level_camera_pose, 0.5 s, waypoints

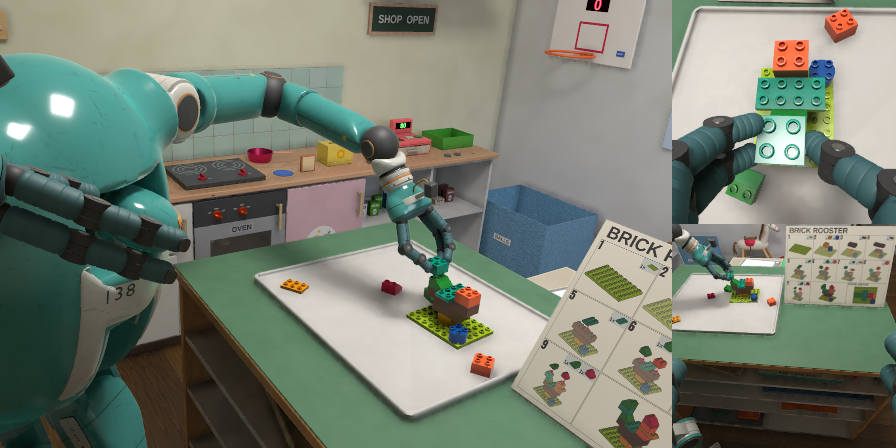R -152 178 424, 69 46 56, 64 -2 -77, 126, tips 0 -75 146, 12 74 147, -12 74 147. L 208 474 1022, 47 79 -40, -77 15 -62, 24, tips 0 20 145, 12 -21 146, -12 -22 147. Base. Camera 591, 2 38 93, 100 -6 0
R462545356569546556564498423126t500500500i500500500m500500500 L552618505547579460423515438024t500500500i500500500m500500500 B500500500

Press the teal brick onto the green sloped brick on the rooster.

L552620505547579460423515438010t500480491i500515494m500517494
